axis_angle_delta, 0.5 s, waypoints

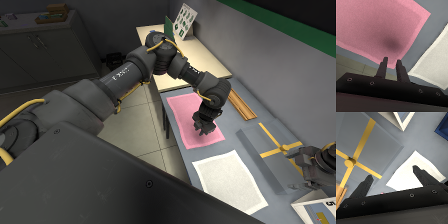R 401 -375 165, 0 0 -100, -100 0 0, 110. L 451 0 103, 0 0 -100, -58 -81 0, 24. Base. Head 25 54. Camera 117 31 682, 53 25 -81, 42 -91 0

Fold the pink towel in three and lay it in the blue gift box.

right position: 2.1 3.1 -0.7; rotation: 0.02 -0.02 1.00 3.9; gripper: 7.0
left position: 0.7 3.2 -1.3; rotation: 0.01 -0.02 -1.00 4.5; gripper: 3.6
base: 0.0 0.0 0.0
